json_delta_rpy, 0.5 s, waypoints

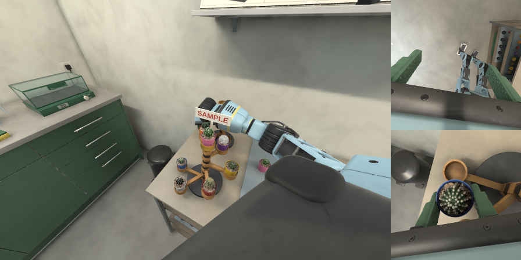R 646 -418 94, 37 -22 -90, -51 -86 0, 51. L 334 396 420, 0 0 -100, 26 -97 0, 110. Base. Head -32 40. Camera 149 -45 591, 65 -41 -64, -53 -85 0

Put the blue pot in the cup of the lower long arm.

{"right": {"position": {"x": 34.7, "y": -23.7, "z": 0.0}, "rotation": {"roll": 2.4, "pitch": 3.6, "yaw": 0.0}, "grip": 0.35}, "left": {"position": {"x": -0.1, "y": 0.1, "z": 0.0}}, "base": {"forward": 0.1, "left": 0.0, "turn_left": 0.0}, "head": {"pan": 0.2, "tilt": -0.1}}
